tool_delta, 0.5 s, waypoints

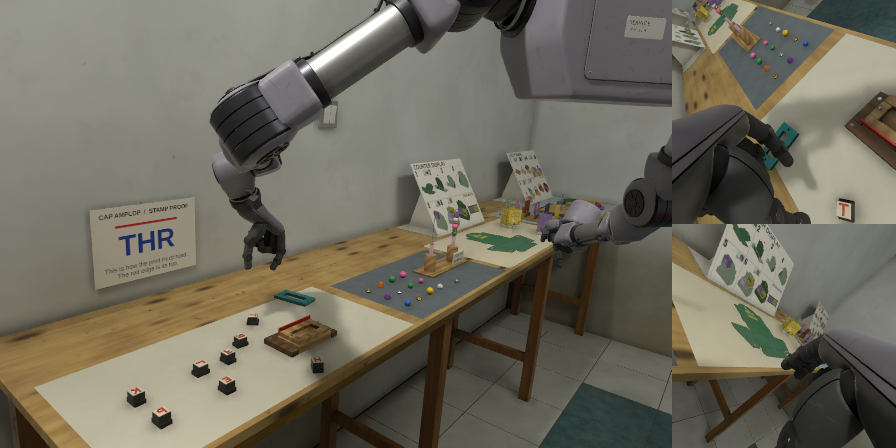R 657 388 1376, 17 91 38, 3 -39 92, 96, tips 15 -12 123, 26 105 124, 5 106 125, -16 106 122, -40 102 103. L -148 346 1014, -17 98 -7, -72 -18 -68, 29, tips 15 -16 125, 23 -76 125, 5 -44 74, -11 -40 66, -27 -37 60. Base. Camera 478, 1 24 97, 100 -5 0

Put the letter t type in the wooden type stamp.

R500500500 L518523554543462538501t500500500i500500500m500500499r500500500l500500500 B500500500
